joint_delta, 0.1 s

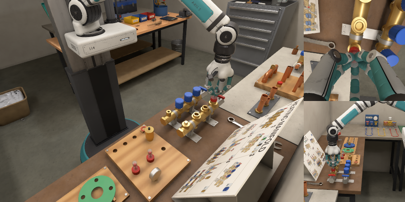R joints -25 55 73 0 52 -115, 655 278 127, 0 0 -100, -77 64 0, 10, tips 0 -12 145, 11 -4 145, 8 10 145, -7 12 145, -13 -3 145. Torso joints 785. Base. Camera 997 -327 585, -64 47 -61, 62 78 -5

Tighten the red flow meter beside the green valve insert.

R501500497500504759490t500518488i476509481m483480481r514477481l525506482 B500500500
